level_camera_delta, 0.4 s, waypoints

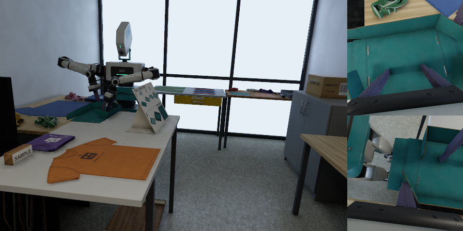R -614 443 2085, 24 97 0, -12 3 -99, 0. L -516 462 1885, -34 94 4, 13 0 99, 110. Base. Camera 480, 1 24 97, 100 -4 0

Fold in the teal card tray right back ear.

R514495462497500500501 L499509500500500500501 B500500500
